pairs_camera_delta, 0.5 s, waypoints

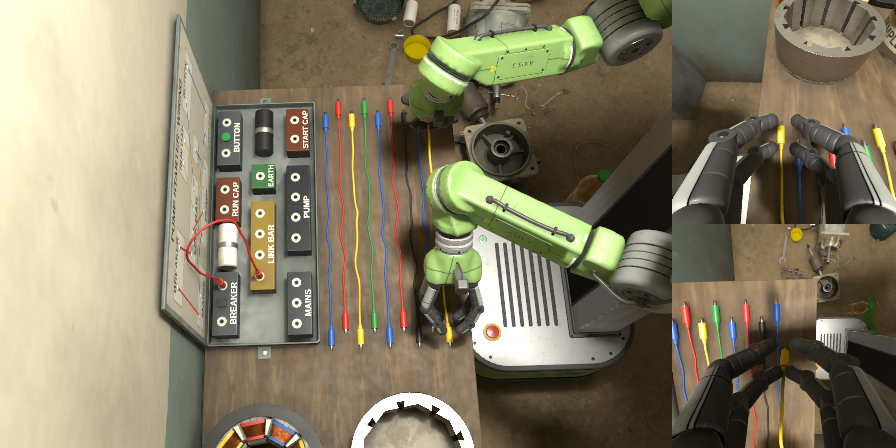R 173 -204 1334, 0 15 99, 100 -3 0, 12, tips 18 -14 147, 18 14 147, -18 8 147, -18 -9 147. L 196 167 1225, 4 88 48, -100 3 1, 13, tips 18 15 147, 18 -14 147, -18 -15 147, -18 15 146. Base. Camera 1274, -2 -33 -94

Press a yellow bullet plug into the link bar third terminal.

R: position x=-2 y=+0 z=+0 rotation rx=-2.6 ry=+0.4 rz=-0.1 grip=+1 thumb thumb_x=+0 thumb_y=+0 thumb_z=+0 index index_x=+0 index_y=+1 index_z=+0 middle middle_x=+2 middle_y=-7 middle_z=-3 ring ring_x=-7 ring_y=+8 ring_z=-3 | L: position x=+2 y=+3 z=+3 rotation rx=-3.0 ry=+0.1 rz=+0.3 grip=-1 thumb thumb_x=+0 thumb_y=+0 thumb_z=+0 index index_x=+0 index_y=+0 index_z=-1 middle middle_x=+0 middle_y=+0 middle_z=+0 ring ring_x=+0 ring_y=+0 ring_z=+0 | base forward=+0 left=+0 turn_left=+0.0
